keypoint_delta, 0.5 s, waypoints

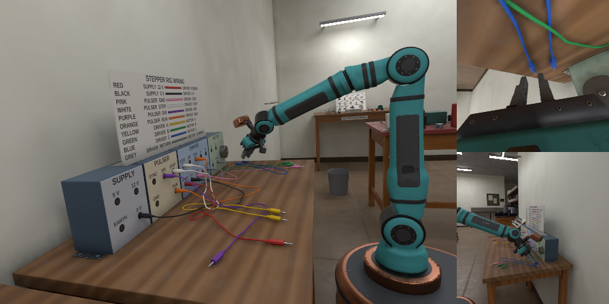R 63 271 1331, -39 74 55, -81 1 -58, 22. Camera 310, -2 18 98, 100 9 0

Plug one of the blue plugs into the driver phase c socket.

R506532494469483500502482523
